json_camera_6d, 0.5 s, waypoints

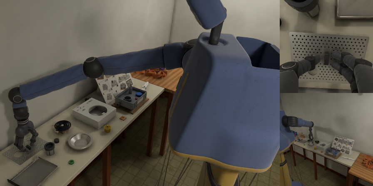R -677 320 1478, -8 85 51, -50 41 -76, 28, tips 0 -26 176, 15 24 178, -15 24 178. Base. Camera 1108, 8 -86 -51
{"arm": {"position": [-0.677, 0.320, 1.478], "rotation": [0.865, 0.314, -0.391, -0.495, 0.415, -0.763], "gripper": 0.028, "thumb": [0.000, -0.026, 0.176], "index": [0.015, 0.024, 0.178], "middle": [-0.015, 0.024, 0.178]}, "base": [0.000, 0.000, 0.000]}

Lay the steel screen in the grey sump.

{"arm": {"position": [-0.676, 0.320, 1.478], "rotation": [0.865, 0.314, -0.391, -0.496, 0.414, -0.763], "gripper": 0.019, "thumb": [0.000, -0.022, 0.176], "index": [0.015, 0.020, 0.178], "middle": [-0.015, 0.019, 0.178]}, "base": [0.000, 0.000, 0.000]}
